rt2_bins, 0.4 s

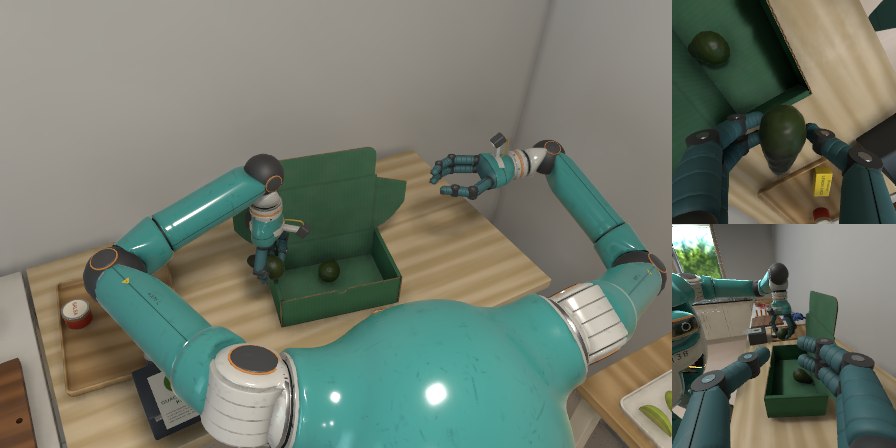R 471 -229 273, 0 100 -8, 100 0 -1, 30, tips 0 -24 145, 12 22 146, -12 23 147. L 459 131 138, 0 0 -100, -85 53 0, 42, tips 0 30 145, 12 -30 147, -12 -29 147. Base. Camera -389 269 1028, 71 -23 -67, -28 -96 3

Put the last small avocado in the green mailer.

0 128 128 128 128 128 128 195 128 128 128 128 128 128 128 128 128 139 52 128 128 128 134 200 128 128 128 128 128 128 128 128 128 128 128 128
